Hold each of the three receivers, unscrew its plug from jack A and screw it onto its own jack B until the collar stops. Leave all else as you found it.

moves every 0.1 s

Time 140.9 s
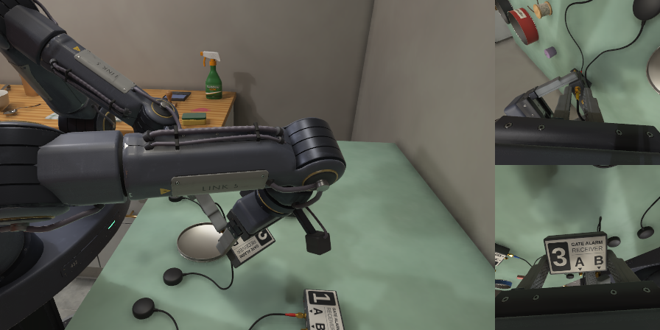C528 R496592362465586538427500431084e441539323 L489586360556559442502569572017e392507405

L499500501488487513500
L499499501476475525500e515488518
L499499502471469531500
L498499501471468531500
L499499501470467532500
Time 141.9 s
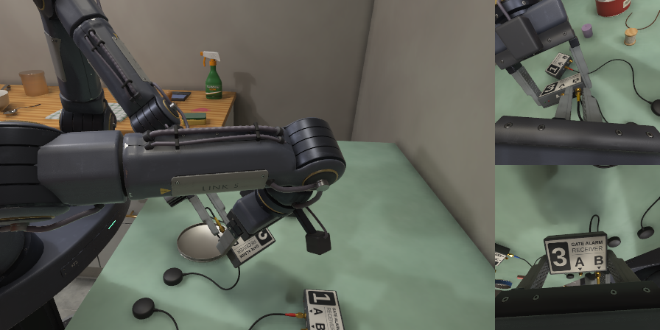C528 R496592362465586538427500431084e441539323 L489586360556560442418530451014e409497427

L499500501470468532500
L500499501471469531500
L499499500471468532500
L499499500471468531500
L498500501470468531500
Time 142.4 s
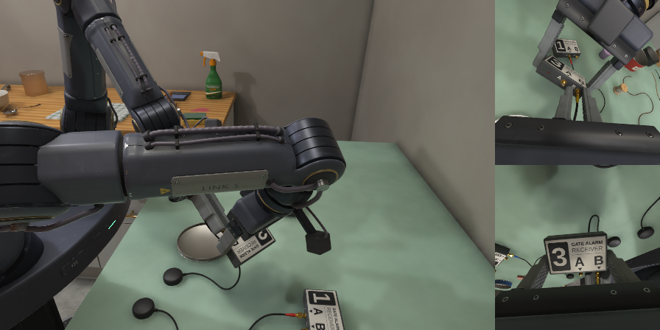C528 R496592362465586538427500431084e441539323 L489586360555560442459459418014e415496433

L498500501471469531500
L499499501470468532500
L499499500471469531500
L499499501471469531500
L499499501471468531500
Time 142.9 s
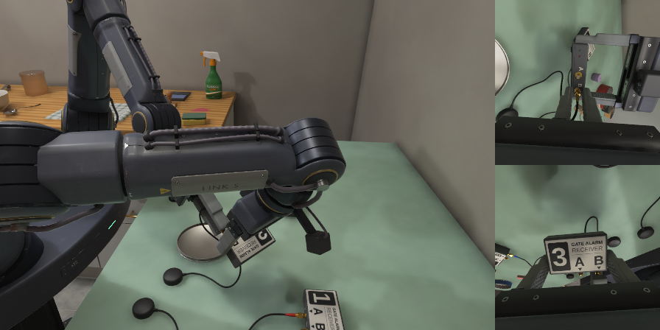C528 R496592362465586538427500431084e441539323 L488587360555560442546420462015e420497438

L499499501471467532500e507501504
L499499500470468531500
L499499500470468531500
L500499501471468531500e509503507
L499498500471468531500
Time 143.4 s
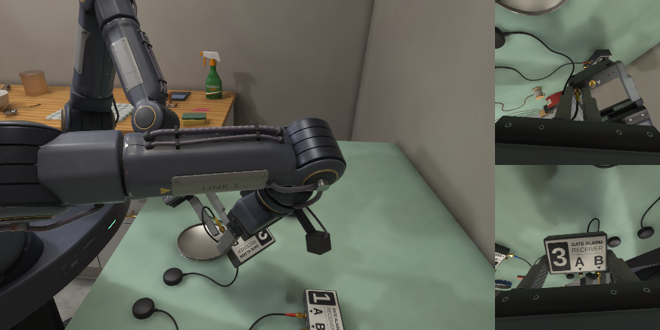C528 R496592362465586538427500431084e441539323 L489587360556559442583461540014e424497442

L499499500472470530500
L499500501482481519500
L499499501494494506500
hold
hold
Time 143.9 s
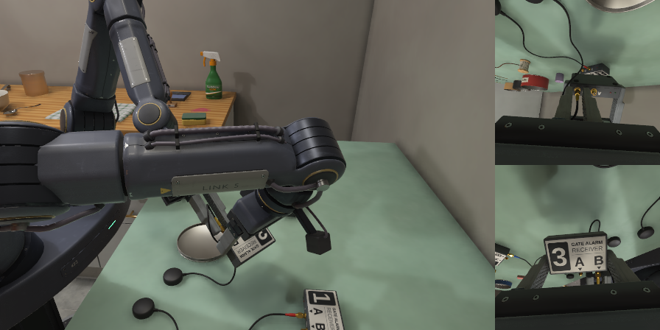C528 R496592362465586538427500431084e441539323 L488586360556559442573499569014e427498445

L499500501500500500485
L499500501500500500500
hold
L499499500
hold
hold
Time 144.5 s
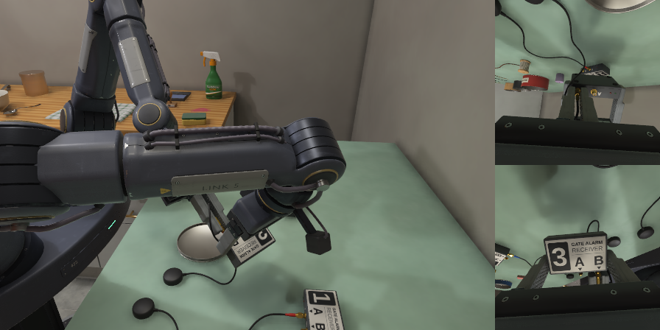C528 R496592362465586538427500431084e441539323 L488587360555559442573499569008e427498445

L499499501502502497500
L499499501512514486500
L499499500523526475500
L499499500529531470500
L499499500529531468500
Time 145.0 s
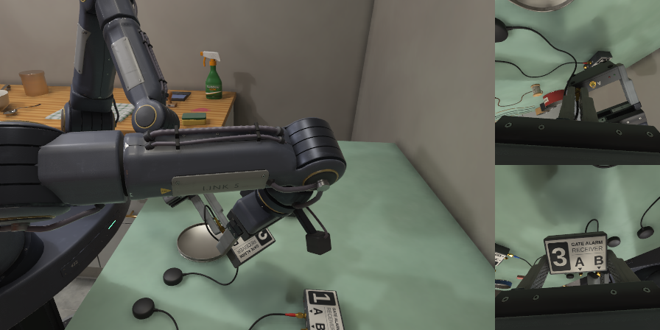C528 R496592362464585538428500431084e441539323 L488587360555560442583452530008e424497442

L499499501529532468500
R499499501 L499499501529532469500
L499499501530532468500
L499500501529532469500
L499500501529532469500
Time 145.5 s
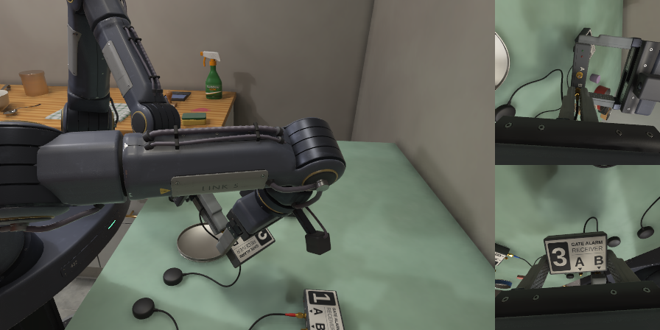C528 R496592362465586538427500431084e441539323 L488587360555560442543420459008e419497437

L500500501529532469500
L499500501529532468500
L499499501529532468500e490500488
L499499501530532468500
L500499501530532468500
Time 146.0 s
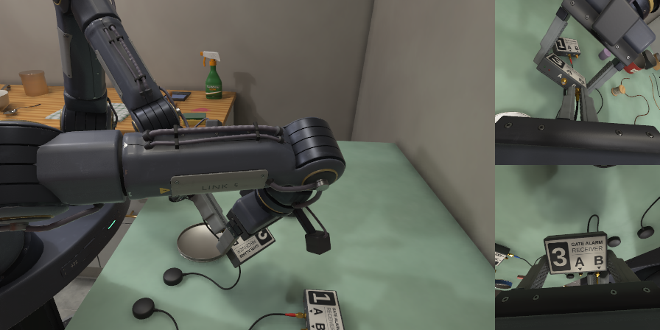C528 R496592362465586538427500431084e441539323 L488587360555560442463455419008e415496432

L500500501529531468500
L500500501529531469500
L499499501530531469500
L500499502530532468500
L500499501529531469500
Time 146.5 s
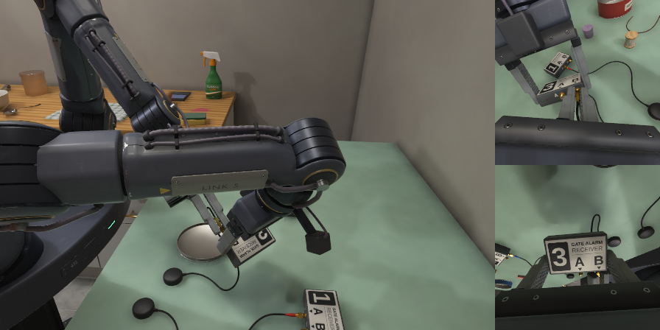C528 R497592362465586538427501431084e441539323 L488587360555560442417533455008e409497426

L500500501529531468500
L500499501529532468500
L500499501530532468500
L500499501529531469500
L500499501529531469500e478516470
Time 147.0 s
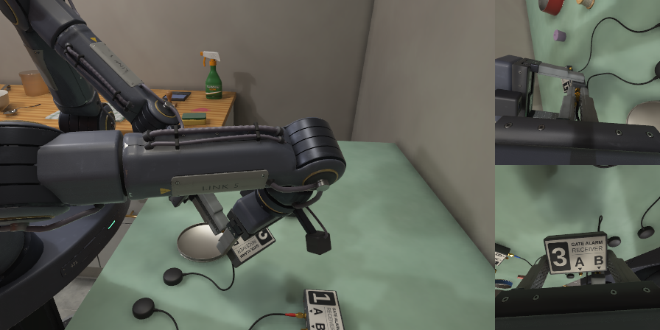C528 R497592362465586538427501431084e441539323 L488587360555560442449579533008e400501415

L500499501529532468500
L500499501527529470500
L500499501516518481500
L500499501506506493500
hold
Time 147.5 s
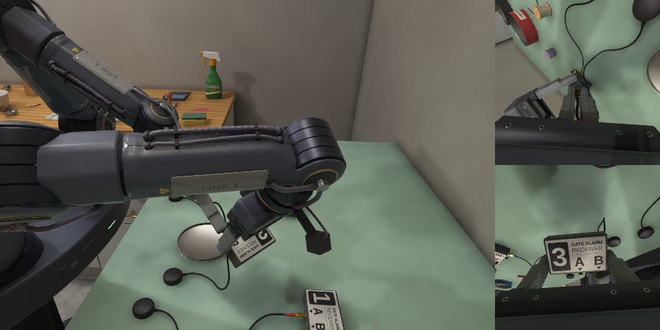C528 R497591362465586538427501431084e441539323 L488587360555560442502568573008e392507404

hold
L500499502499499500510
L500499502499499500507
hold
L500499501
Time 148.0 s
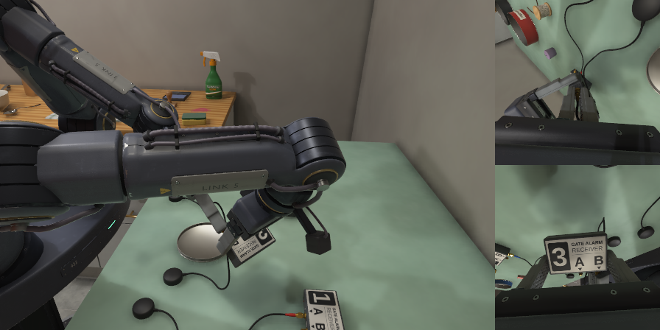C528 R497591362465586538427501431084e441539323 L488587360555560442503569573008e391508404

hold
hold
L499500501497498503500
L499500501487487514500
L499499501477474525500
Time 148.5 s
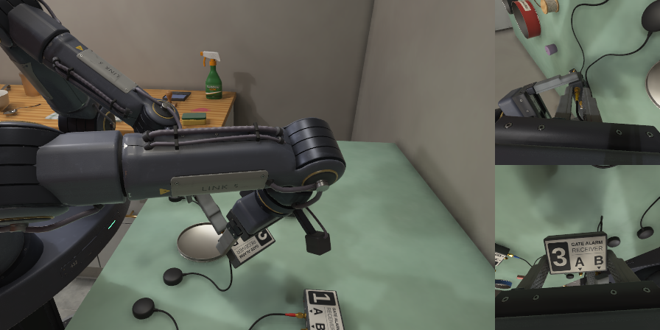C528 R496592362465586538427500431084e441539323 L489587360555560442491574567015e393506406

L499499501471468531500e519485525
L499499501470468532500
L499499501470468532500
L499498501470468532500
L498499501470467532500
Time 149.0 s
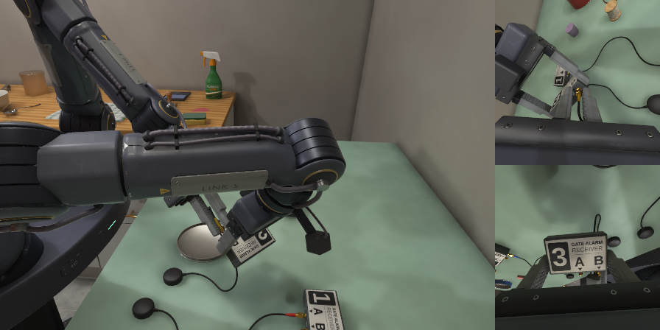C528 R496592362465586538427501431084e441539323 L489587360555559442426567498015e404499420

L499500501470467532500
L499500501470468532500
L499499501470468532500
L498499501470468532500
L498499501471469532500
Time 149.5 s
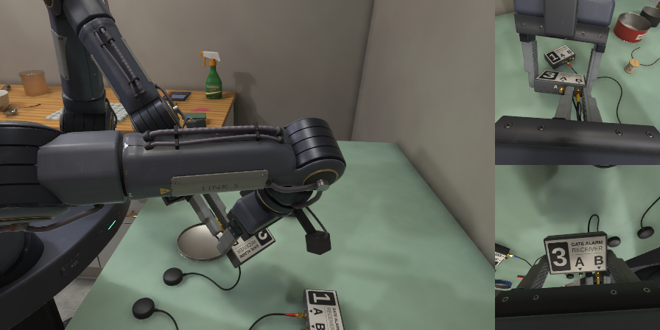C528 R496592362465586538427500431084e441539323 L489587360556560442434490426015e412497429

L499500501471469531500
L500499501470468532500
L498500500470468532500
L499499500471468532500
L499499500471468532500
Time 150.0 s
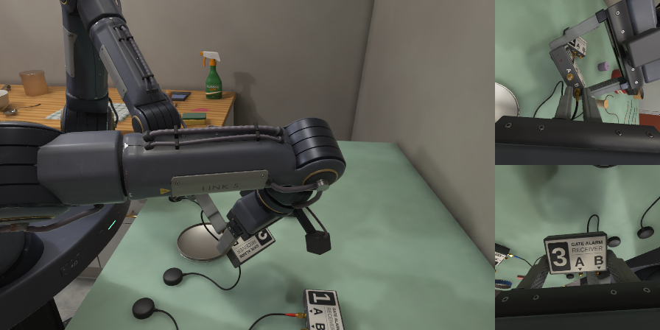C528 R496592362465586538427500431084e441539323 L489587360555560442507427432015e417497435

L499499501471468531500
L499499501470468531500
L499499501470468531500
L499499501470468532500e508501505
L499499501470468532500
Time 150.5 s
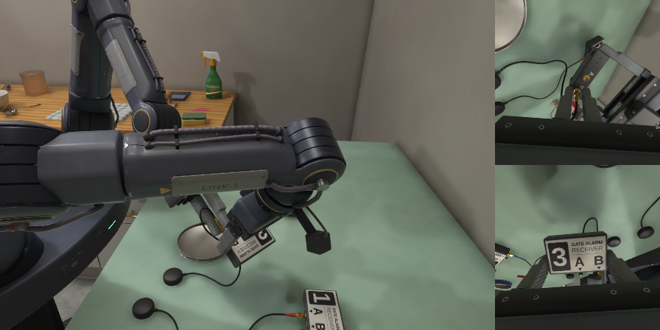C528 R496592362465586538427500431084e441539323 L489587360555559442570429494015e421497439

L498499500471468531500
L499500501471467532500
L499499500470468532500
L500498501472471529500
L499499501483481519500
